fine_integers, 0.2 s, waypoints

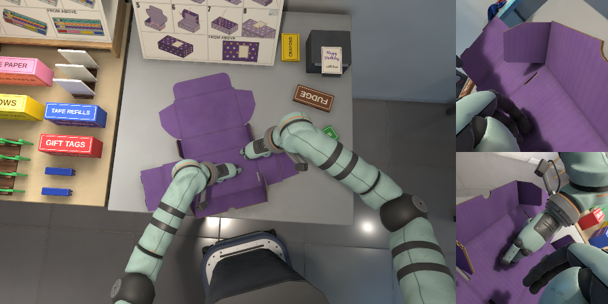R 489 -100 874, 8 -14 -99, 6 99 -14, 25, tips 13 20 104, 17 58 105, 4 58 106. L 461 -6 777, 1 0 -100, -14 99 0, 13, tips 12 -21 88, 15 -56 88, 5 -37 61. Base. Camera 350 17 1745, 18 -4 -98, -24 -97 0
48914,-9963,87419,805,30476,-2178,2512,1284,2042,10435,1654,5810,10515,417,5818,10551,46058,-584,77723,-2237,31266,27,1322,1238,-2052,8783,1480,-5613,8825,547,-3656,6100,0,0,0

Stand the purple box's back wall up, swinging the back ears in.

53562,-10037,87679,884,29422,-2199,2535,1300,2040,10402,1725,5808,10585,352,5843,10549,45884,-499,76400,-2228,31339,87,1649,1358,-1885,9079,1368,-5921,9123,547,-3658,6112,-1,7,0
